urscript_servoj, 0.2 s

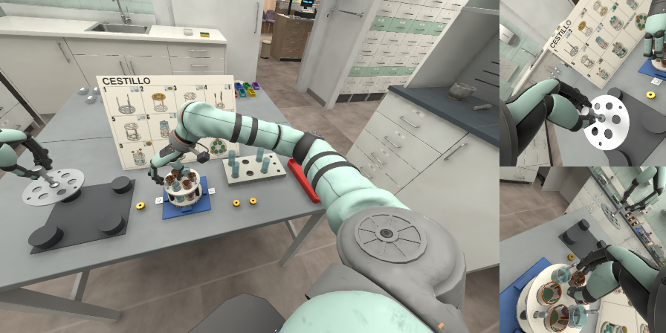R joints 65 52 -45 102 107 -79 10, 512 -95 95, 0 0 -100, 35 94 0, 33, tips 13 17 104, 20 62 105, 5 63 105. L joints 117 64 -99 100 106 -53 49, 571 120 202, 0 0 -100, -87 50 0, 11, tips 13 -26 104, 20 -50 106, 5 -50 105. Torso joints 220. Base. Camera 142 -52 495, 52 -47 -71, -60 -79 9
servoj([1.1385, 0.9019, -0.7850, 1.7867, 1.8612, -1.3825, 0.1664]) # right
rq_move(151) # right
set_thumb([0.013, 0.017, 0.104]) # right
set_index([0.020, 0.062, 0.105]) # right
set_middle([0.005, 0.063, 0.105]) # right
servoj([2.0376, 1.1172, -1.7270, 1.7512, 1.8500, -0.9305, 0.8585]) # left
rq_move(221) # left
set_thumb([0.013, -0.026, 0.104]) # left
set_index([0.020, -0.050, 0.106]) # left
set_middle([0.005, -0.050, 0.105]) # left
set_torso([0.220])
set_base([0.000, 0.000, 0.0000])

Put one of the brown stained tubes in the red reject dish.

servoj([1.1364, 0.9067, -0.7834, 1.7915, 1.8634, -1.3823, 0.1665]) # right
rq_move(150) # right
set_index([0.020, 0.063, 0.105]) # right
servoj([2.0394, 1.1123, -1.7267, 1.7493, 1.8498, -0.9320, 0.8628]) # left
rq_move(255) # left
set_thumb([0.015, -0.036, 0.101]) # left
set_index([0.019, -0.044, 0.104]) # left
set_middle([0.005, -0.046, 0.103]) # left
